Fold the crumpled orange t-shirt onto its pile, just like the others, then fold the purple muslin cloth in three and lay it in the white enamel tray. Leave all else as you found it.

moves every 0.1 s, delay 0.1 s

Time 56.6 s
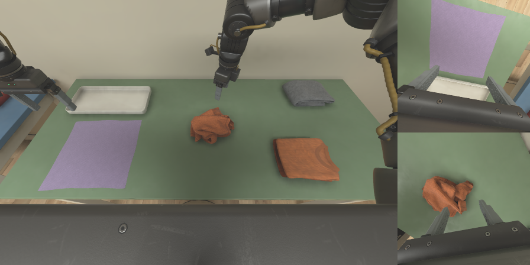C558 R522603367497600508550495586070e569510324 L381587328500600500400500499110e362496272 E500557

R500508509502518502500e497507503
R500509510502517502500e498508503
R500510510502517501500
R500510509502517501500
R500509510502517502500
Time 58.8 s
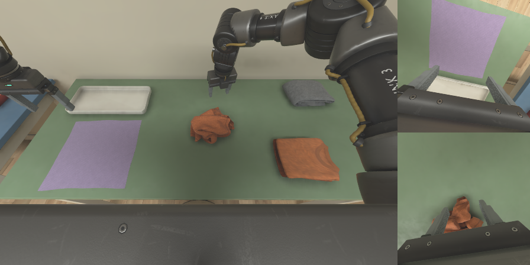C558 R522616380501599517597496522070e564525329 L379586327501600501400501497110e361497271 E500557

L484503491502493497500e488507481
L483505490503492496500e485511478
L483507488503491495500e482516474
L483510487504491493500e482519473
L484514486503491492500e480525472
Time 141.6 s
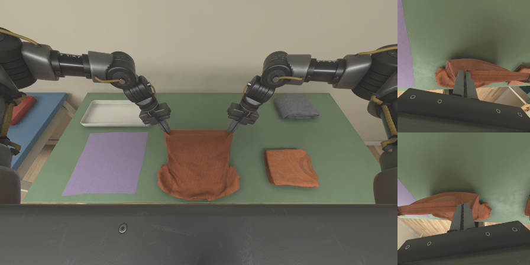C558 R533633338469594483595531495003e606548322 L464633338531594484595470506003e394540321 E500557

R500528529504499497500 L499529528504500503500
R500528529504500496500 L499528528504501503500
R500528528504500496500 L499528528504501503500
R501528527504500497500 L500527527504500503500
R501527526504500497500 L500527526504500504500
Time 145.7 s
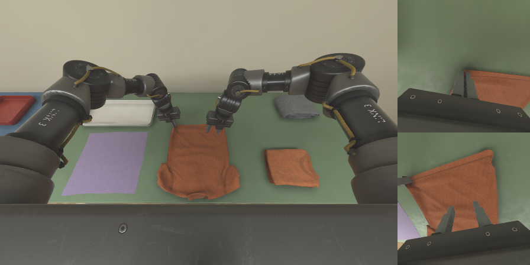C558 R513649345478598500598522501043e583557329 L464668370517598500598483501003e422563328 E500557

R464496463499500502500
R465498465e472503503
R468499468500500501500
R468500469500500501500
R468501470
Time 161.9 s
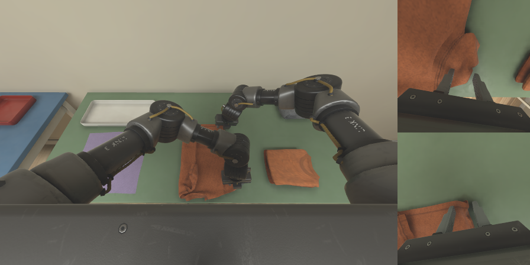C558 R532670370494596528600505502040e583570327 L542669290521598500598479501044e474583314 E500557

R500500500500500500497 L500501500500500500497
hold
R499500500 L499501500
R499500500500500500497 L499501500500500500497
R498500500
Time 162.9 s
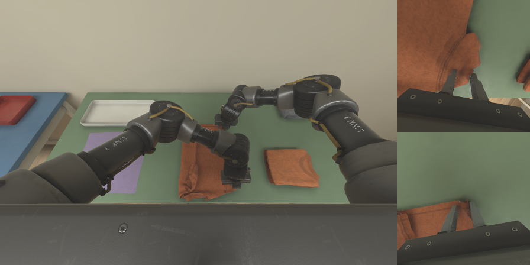C558 R531670370494596528600506502028e582570327 L541669290521598500598479501031e474583314 E500557

hold
R500500500500500500497 L499501500500500500497
hold
R500500500500500500497 L500501500500500500497
hold
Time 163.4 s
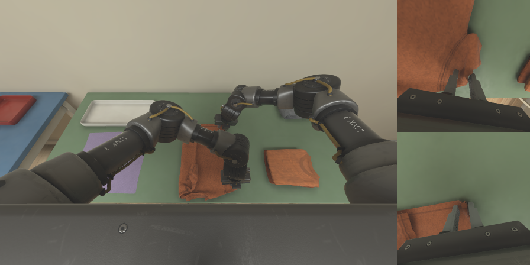C558 R531670370494596528600506502020e582570327 L541669290520598500598480501022e474583314 E500557

R500501500500500500497 L500500500500500499497
hold
R500500500500500499497 L500501500500500500497
L501501500
R501501501500500500497 L501500500500500500497
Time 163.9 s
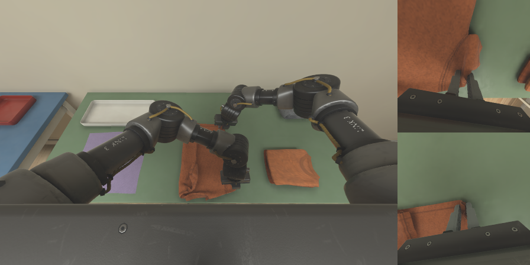C558 R531670370494596528600505502014e582570327 L541670290521598500598479501017e473584314 E500557

hold
R501500500500500500497 L500500500500500500497
hold
R500501500500500500497 L500500500500500500497
hold
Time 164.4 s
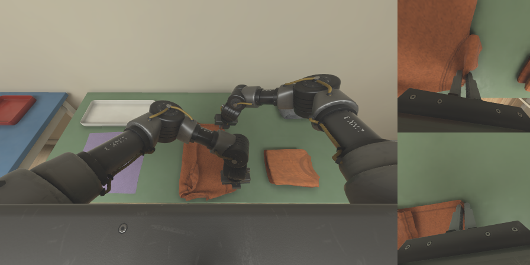C558 R531670370494596528600505502004e582570327 L541669290521598500598479501006e474584314 E500557

L500500500500500500497
hold
hold
R500501500500500500508
hold
L500501500500500500508
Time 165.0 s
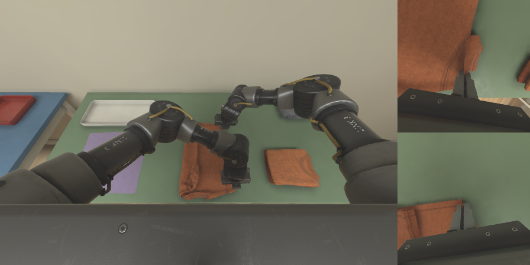C558 R531670370494596528600506502004e582570327 L541669290521598500598479501003e474584314 E500557

R500501500500500500508
hold
hold
R499501500500500500490 L500500500500500500490
hold
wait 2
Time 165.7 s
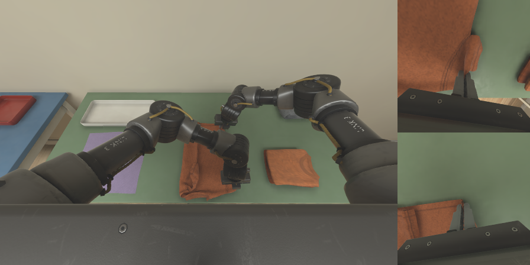C558 R531670370494596528600506502004e582570327 L541669290521598500598479501003e474584314 E500557

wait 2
R500497500500500499500 L499495501500500499500
R499494500 L497490501
R496490501500500499500 L493484501500500498500
R494488500500500499500 L490482499499500498500
R493488500501500498500 L488481499499500497500
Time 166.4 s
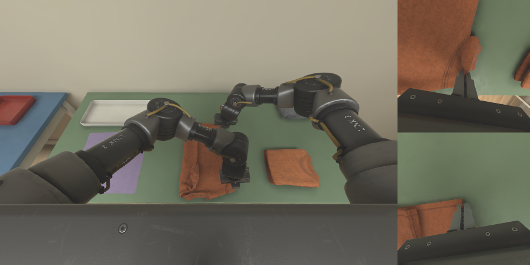C558 R531668370495596528600505502003e581569327 L540666290522598501598478501003e471582316 E500557

R492489500501501497500 L486482500500500496500
R490488500501501497500 L482483501500500495500
R488489500501501497500 L478484501500500495500
R486491500501501497500 L475486500500500495500
R485493500501501496500 L474489500500500495500
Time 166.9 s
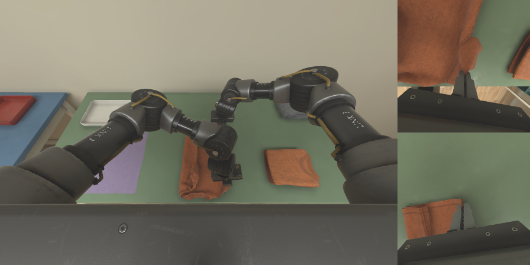C558 R526662370499596529600501501003e576565329 L531657290529596500596471501003e460578321 E500557

R486496500501501496500 L473495500500500494500
R486499500502501496500 L473500501500500494500
R485501500502501496500 L472504501500500494500
R485503500501501496500 L472506500499500494500
R487504500501501497500 L475507500500500494500
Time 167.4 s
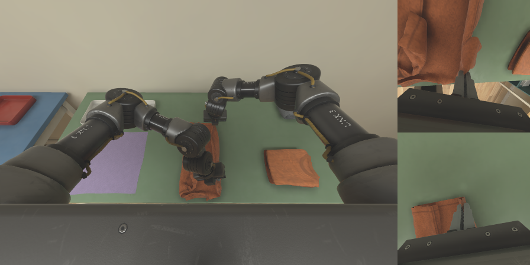C558 R519660370505595532600495499003e565565330 L519654290538593501593462501003e440581324 E500557

R488504500501501497500 L478509500500500494500
R490506500501501497500 L481511500500500495500
R491508500501501498500 L483514501500500496500
R492510499501500498500 L485516500500500496500
R494510500501500498500 L487518500500500497500
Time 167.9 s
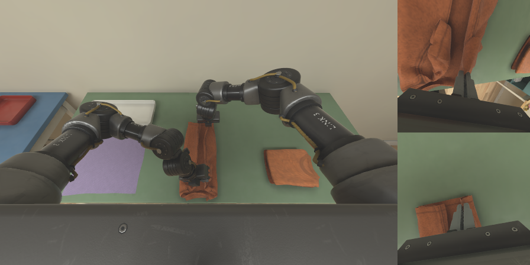C558 R513663370511594533599489497003e555568329 L506659290547589500589453501003e418590318 E500557

R495509500 L491516501500500497500
R498507500501501499500 L495512501
R499504500
hold
L500500500
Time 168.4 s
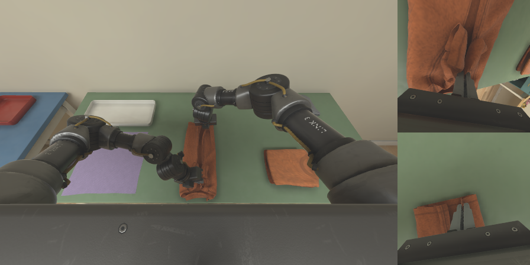C558 R511667370514593534599487496003e550571327 L502666291550587500587450501003e408597312 E500557

hold
R500500500500500500521 L500500500500500500521
hold
hold
hold
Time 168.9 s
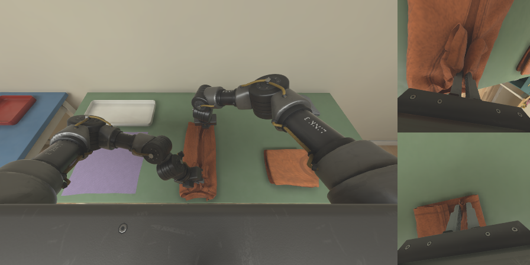C558 R511667370513593534599487496021e550571327 L502666291550587500587450501016e408597312 E500557

L500500499e500498502
hold
hold
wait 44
L500499500
R498499500 L499498500
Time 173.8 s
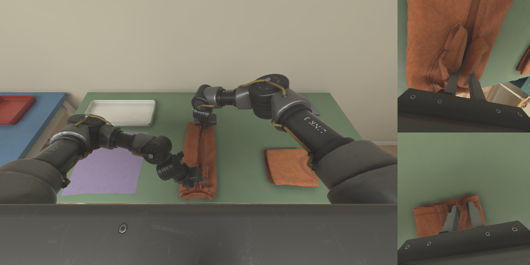C558 R511667370514593534599487496024e550571327 L502666290550587500587450501024e408596312 E500557

R497499500 L499497500
R495498500 L497496500
R491497500 L493491500
R486493500500499500500 L489486501
R490484500498495502500 L482478504499497502500
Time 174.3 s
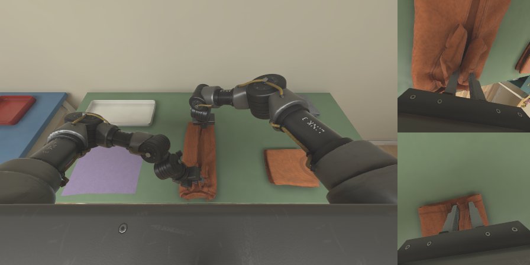C558 R508666370513593534599487496024e547571327 L500663291550587500587450501024e406594313 E500557

R498475500497492504500e520478508 L477471506497493504500
R505475500497490505500e529476509 L479472509496491505500
R507480499498488505500 L482478511496489505500
R507487499498485504500 L485485516495487505500
R507492500498483502500 L486490520494485504500
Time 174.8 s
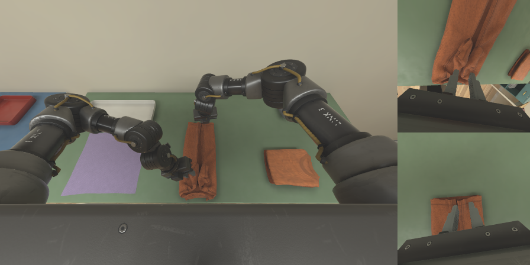C558 R507656370502595532599494513024e555562330 L489651295544590502589456516024e402580319 E500557

R507495501498483502500 L489493525494485503500
R508496501499484502500 L490494529494485502500
R509496501499483502500 L491494533495485502500
R509497501499483502500 L493495535495485503500e495484503
R508497501499483503500 L493496537494484503500e498483504
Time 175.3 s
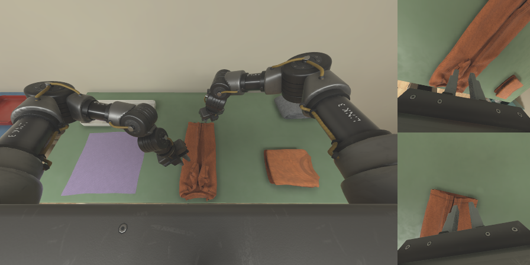C558 R511653371489595528590498543024e568558331 L484647309539592504582463544024e399571320 E500557

R507498501499483503500 L494497538494484502500e500486503
R506498501499483502500 L495497538495484502500
R505498501499484502500 L497498537495485503500
R503499501499484502500 L498498535495485503500
R502500500499483502500 L499499534494485502500
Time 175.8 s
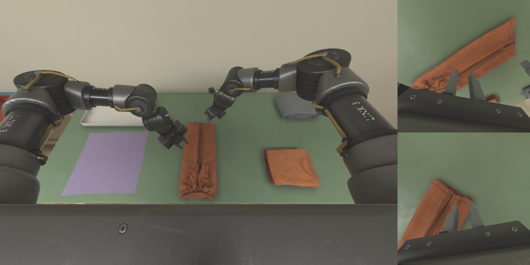C558 R515652371478595521574502567024e577556331 L482646329533594504568473568024e399564322 E500557

R500500500500483501500 L501501533494484501500
R500500500501483501500 L502502532494484500500
R499501501501483501500 L503504532494484499500
R500502500501483500500 L503505531493485499500
R499502500501483500500 L504507532493485499500
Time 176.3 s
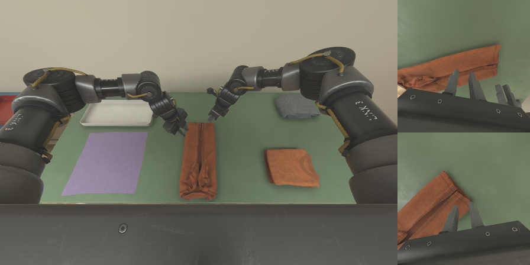C558 R515652371471595514549503587024e579555330 L482647346532595502546482587024e404564324 E500557

R499502500501483501500 L506508532494485499500
R499503500501483501500 L507510532494484499500
R499504500501483501500 L508510532494484499500
R499505500501483500500 L508511531494485499500
R500505499501484500500 L509512531494485499500
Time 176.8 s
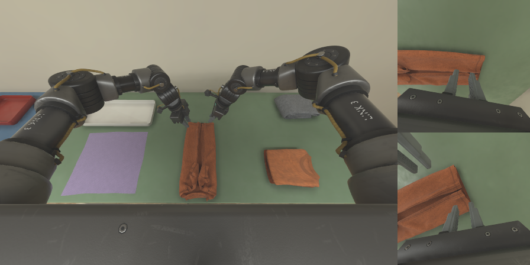C558 R514654371467594506521501598024e576555331 L485652362533594500520494598024e415567326 E500557

R500504500501487500500 L508511525495488499500
R500502500501491501500 L506507518497491500500
R500501499 L502503509
R500500499500499500500 L500501503
hold
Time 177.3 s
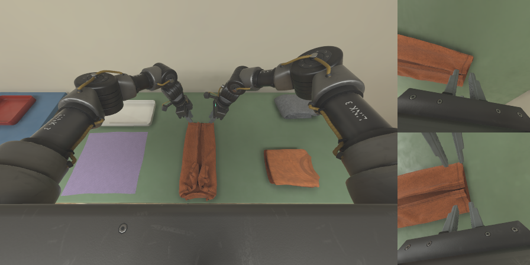C558 R514656371465594501504500600024e574555331 L488656372534594499504500600024e428569328 E500557

hold
R499505501498499499522 L501505500498500500522
R499510502496499499500 L503510501496501501500
R498515501494498499500 L504515501494502502500
R498517501492497498500 L504517501492503503500
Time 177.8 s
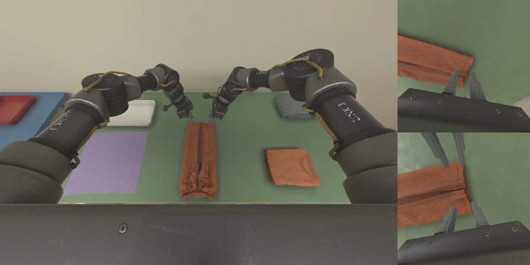C558 R514658372466594497502504600043e571557331 L489658372533594495505504600032e433570328 E500557

R497516501493497498500 L503518500493502502500e564510489
R498516500495498499500 L503515501495502502500e552513486
R500515499 L500513501e528514488
R499514498499500500500 L500511500e512512492
R500510500 L499510500e501507497
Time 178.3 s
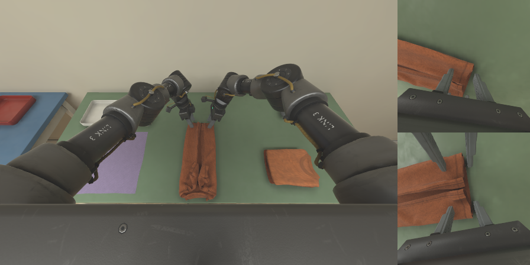C558 R513667372469594487499513599046e558566330 L490667373530594485508513599046e458576323 E500557

R500508500 L499508500e498504499
R500503501 L500504500
hold
hold
hold
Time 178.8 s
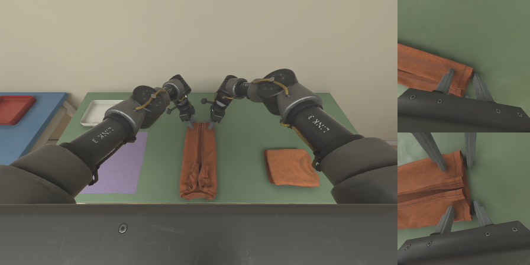C558 R513669372469594487499513599046e557569329 L490669373530594485507513599046e458578322 E500557

R500501500500500500497 L500501500500500500497
R500501499 L500501499500500500496e495497503
R500502499 L500502499e492496504
R500502498500500500497 L500502498500500500497e492497503
Le494498502
R500502498500500500497 L500502498500500500497
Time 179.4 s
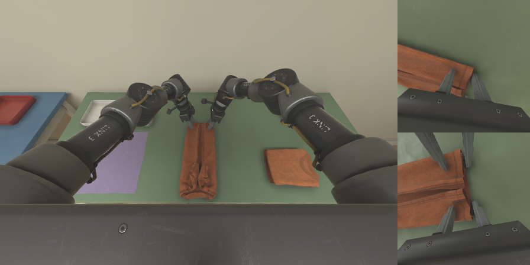C558 R513669372468594488499512599041e557568329 L490669373530594486507512599039e456576323 E500557

L500502497
R500502498500501499497 L500502497501500500497
R500502497500501499500
R500502497501500500497 L499502497500500499497
L499502497500499500500
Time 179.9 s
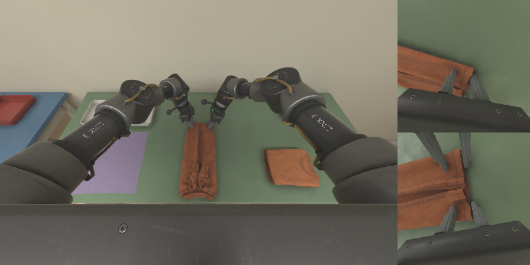C558 R513669371469595489500511599033e559568329 L490670372530595487507511599031e452575325 E500557

R500501498500500500497 L500502498501499500497
R500501498500501500500
R500501499501501500497 L500501499501500500497
R500501499 L500501499
R500501500501500500497 L500501499501500500497
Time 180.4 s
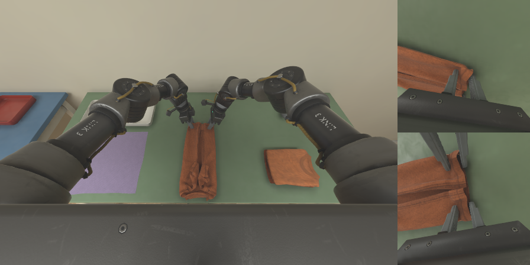C558 R513669370469595491501510600027e561567330 L490670371530595489507509599025e448574326 E500557

hold
R500502500502500500497 L500502500501499500497
L500502500501499500500
R500502500501501500497 L500502500502500500497
R500502500501501499500
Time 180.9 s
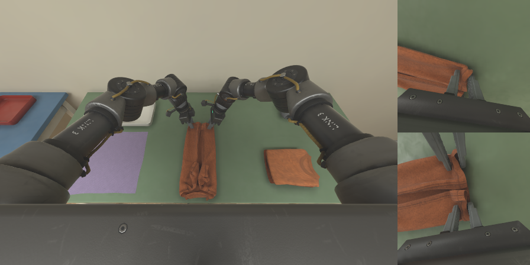C558 R513669370468595493501508600019e562567330 L490670371530595491506508600017e445574327 E500557

R500502500501500499497 L500502501501500500497
R500502501501500500500
R500502501500500500497 L500502501500499500497
hold
R500502501500500500497 L500502501500500500497
